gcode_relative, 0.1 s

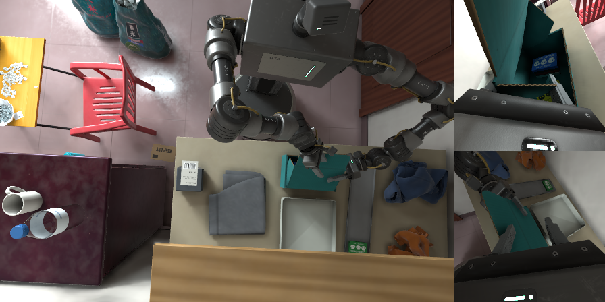R 465 204 266, 42 64 -64, 90 -20 39, 62. L 475 285 128, 43 -83 -37, -74 -8 -67, 75. Base. Camera 536 -162 1235, -7 -1 -100, -17 99 0

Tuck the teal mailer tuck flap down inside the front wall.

T1 G91 G1 X-4.5 Y-0.3 Z-8.6 A0.0 B0.0 C0.0 S61.7
T2 G91 G1 X0.0 Y0.0 Z0.0 A0.0 B0.0 C0.0 S69.4
